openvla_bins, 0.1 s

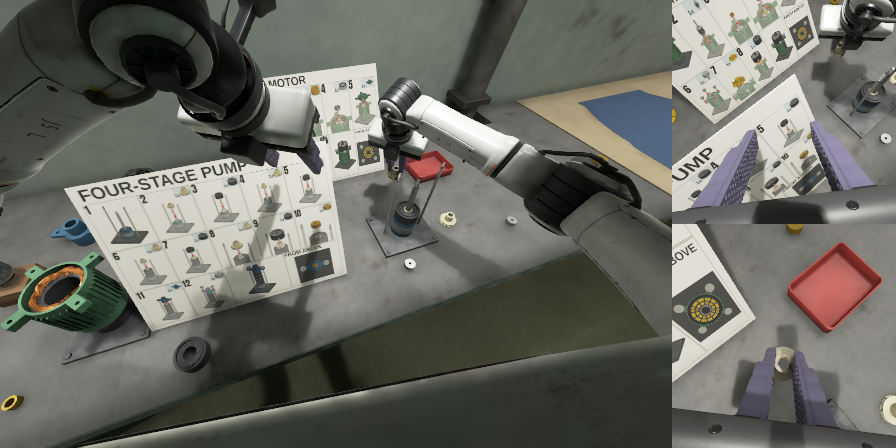R 170 -159 688, 21 24 95, 87 39 -29, 20. L -67 -101 391, 15 7 99, 97 20 -16, 63. Base. Camera 529, 0 -61 -79

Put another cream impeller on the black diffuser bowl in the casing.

128 121 110 129 125 125 0 128 128 128 128 128 128 126 128 128 128
